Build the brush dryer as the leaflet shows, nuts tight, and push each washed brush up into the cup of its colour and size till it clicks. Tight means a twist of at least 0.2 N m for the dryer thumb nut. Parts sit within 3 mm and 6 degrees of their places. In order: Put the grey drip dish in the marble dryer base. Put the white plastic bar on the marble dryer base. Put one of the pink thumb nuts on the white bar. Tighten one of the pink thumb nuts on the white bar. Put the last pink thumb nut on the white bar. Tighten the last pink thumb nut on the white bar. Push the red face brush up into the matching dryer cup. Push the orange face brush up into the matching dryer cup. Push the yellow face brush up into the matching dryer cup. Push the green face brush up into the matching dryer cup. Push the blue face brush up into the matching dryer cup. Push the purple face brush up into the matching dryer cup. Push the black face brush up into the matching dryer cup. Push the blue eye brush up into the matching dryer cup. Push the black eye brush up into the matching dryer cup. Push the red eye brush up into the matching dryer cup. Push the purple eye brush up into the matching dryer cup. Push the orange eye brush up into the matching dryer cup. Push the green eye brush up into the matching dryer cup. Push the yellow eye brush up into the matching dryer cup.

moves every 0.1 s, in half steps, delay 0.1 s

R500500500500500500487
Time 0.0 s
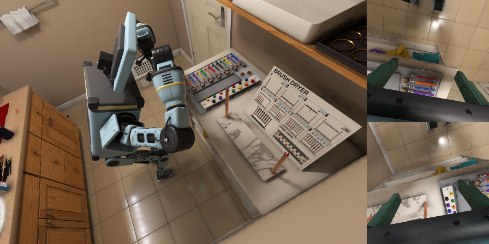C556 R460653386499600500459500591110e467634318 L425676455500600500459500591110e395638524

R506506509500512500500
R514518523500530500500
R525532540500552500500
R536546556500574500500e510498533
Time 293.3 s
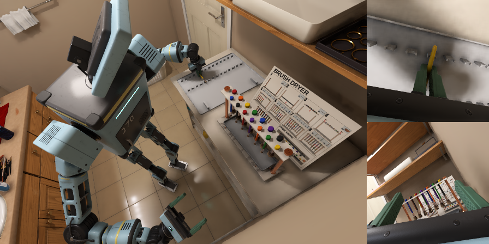C556 R476671268577455545561532427100e358682251 L485723492509600504590490543007e403670499

L505432483498506499500
L511458459496512499500
L517488434492520498500
L524506407491528496500
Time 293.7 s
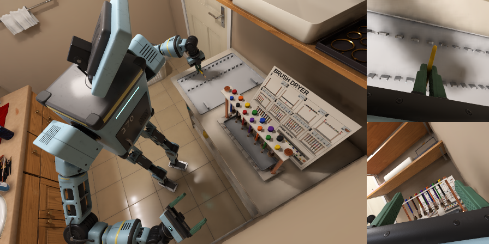C556 R476671268577455545561532427100e358682251 L486710488510599502592490539007e405667501

L530512386490534491500
L532514376489538487500
L533514374488538484500
L532512370488536482500
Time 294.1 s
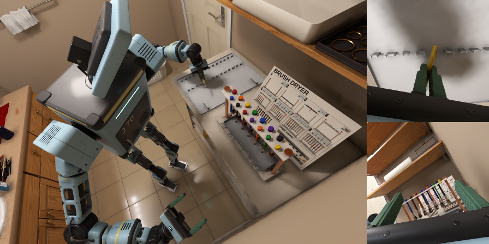C556 R476671268577455545561532427100e358682251 L491712465515599492598487517007e414669502

L531510372489534479500e556518490
L531510372490534475500e560522485
L532508370491534473500e563526479
L532504370494532469500e564534469
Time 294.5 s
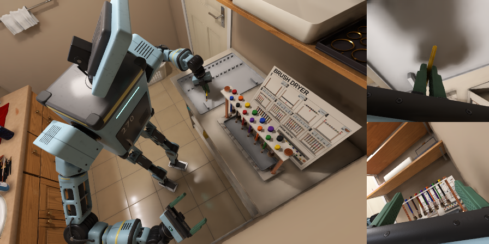C556 R476671268577455545561532427100e358682251 L497715437525595480596473492007e426672500

L532502370496528466500e558548453
L532500370498526460500e546566435
L531496372501522457500e533576420
L529492373504516452500e523582405
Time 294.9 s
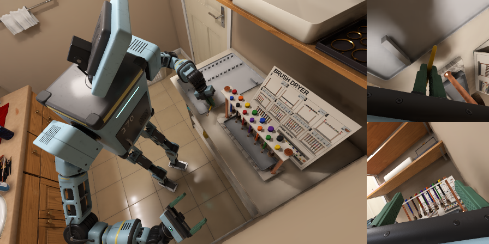C556 R476671268577455545561532427100e358682251 L503716409542586471583450473007e439682490

L529482373508512446500e516580392
L533478374517510444500e519572381
L538468378525510443500e528556375
L543462381533508445500
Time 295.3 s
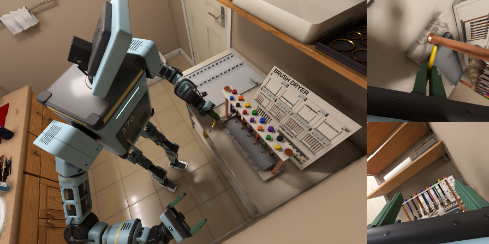C556 R476671268577455545561532427100e358682251 L509713383568567470556426462007e443699467

L546460386540506448500
L550456389546506452500
L551454391550504457500
L552452394556500461500
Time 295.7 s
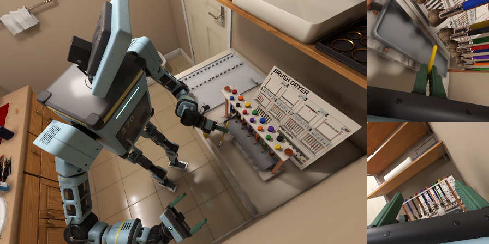C556 R476671268577455545561532427100e358682251 L519705358589543482523425437007e453704439

L554450396559498464500
L555450399560496466500
L555450401561494471500
L552454410559492478500
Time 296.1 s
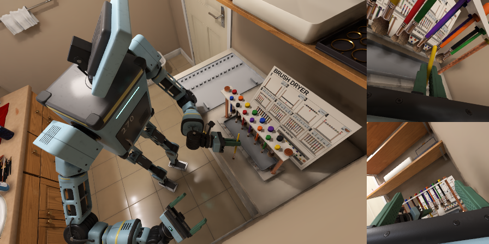C556 R476671268577455545561532427100e358682251 L530694335598520497507455411007e465696411

L547458421554490483500
L539466436545492487500
L530474450536494491500
L518486472521496497500
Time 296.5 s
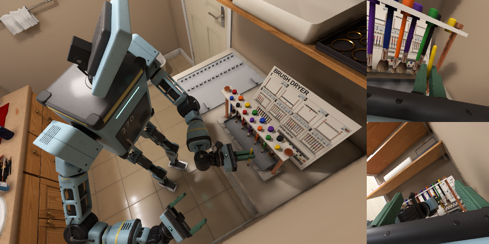C556 R476671268577455545561532427100e358682251 L540684317600502509509492401007e469681387

L507496489508498500500
hold
hold
L520502503
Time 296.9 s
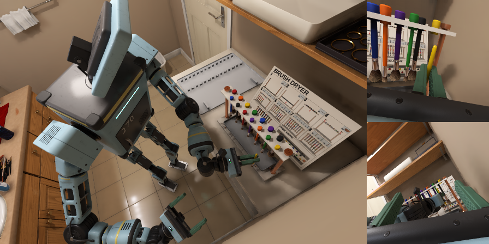C556 R476671268577455545561532427100e358682251 L542682313599499511511501401007e468677382

L542502505
L558500507
L564502508
L558502509
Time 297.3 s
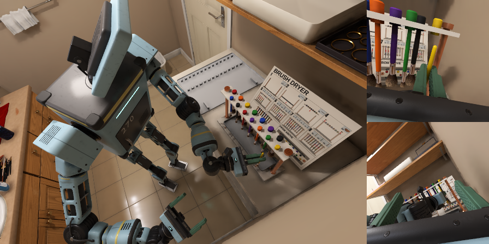C556 R476671268577455545561532427100e358682251 L550682314599499511511501401007e470673380

L544502507
L524500502
hold
L500500500
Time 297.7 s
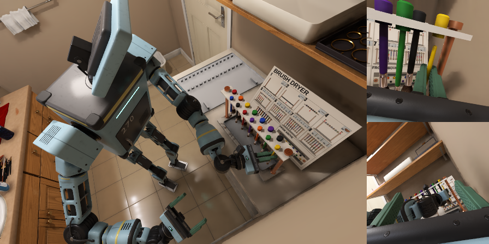C556 R476671268577455545561532427100e358682251 L560682315599499511511501401007e472668377

hold
hold
hold
L500486500
L500472500
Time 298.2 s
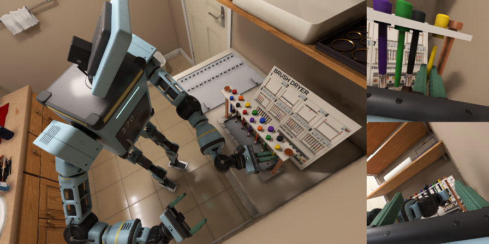C556 R476671268577455545561532427100e358682251 L560682315599499511511501401007e472668377

L500464500
L500464500
L500468500
L500478500
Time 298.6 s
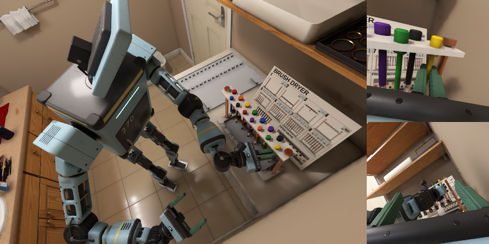C556 R476671268577455545561532427100e358682251 L560675315599500511511501401007e474668379

L500490500
hold
hold
L500498500
L500502500
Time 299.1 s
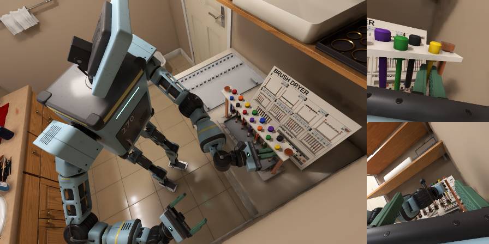C556 R476671268577455545561532427100e358682251 L560673315599500511511501401007e474668380

L498502499
L496502499
hold
hold
L496502499500500500514
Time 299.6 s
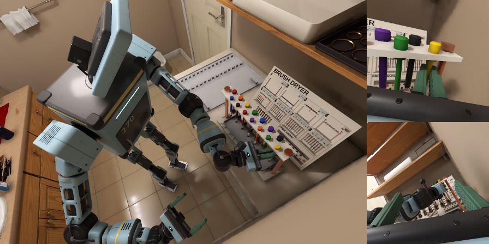C556 R476671268577455545561532427100e358682251 L559673315599499511511501401007e474668380

L496502499500500500511
hold
hold
L496502501
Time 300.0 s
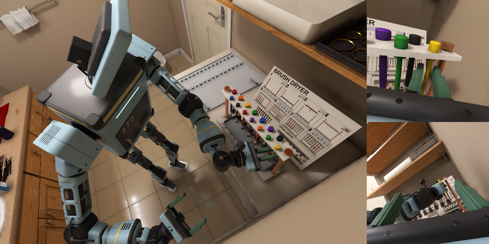C556 R476671268577455545561532427100e358682251 L559673315599499511511501401018e474668380

L478504498
L456504495
L428504490
L410504489500500500540
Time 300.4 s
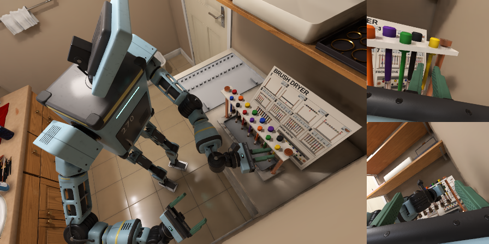C556 R476671268577455545561532427100e358682251 L552674314599499511511501401018e473671381

L406504488500500500540
L412502489500500500536
L430500492
L448500495e488508497
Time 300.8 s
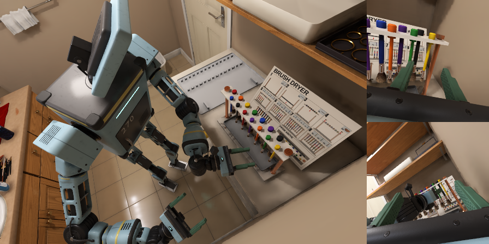C556 R476671268577455545561532427100e358682251 L532675312599500510510501401060e468678383

L472500497e495500495
Le499500496
hold
hold
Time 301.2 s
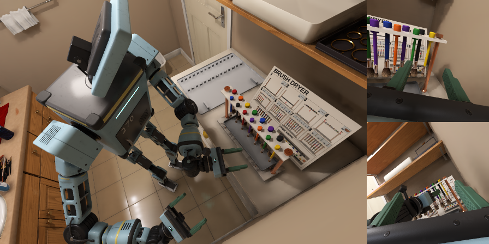C556 R476671268577455545561532427100e358682251 L527675312599500511511501401060e466679383

hold
hold
hold
hold
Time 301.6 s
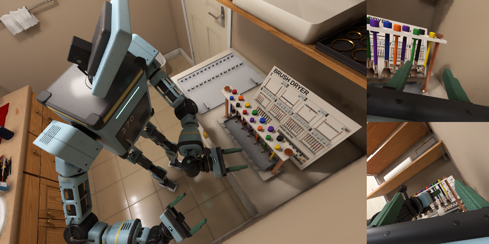C556 R476671268577455545561532427100e358682251 L527675312599500511511501401060e467679382

hold
hold
hold
hold
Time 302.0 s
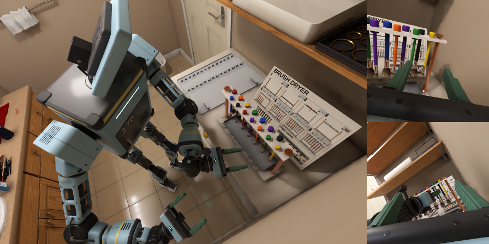C556 R476671268577455545561532427100e358682251 L527675312599500511511501401060e467679382

done
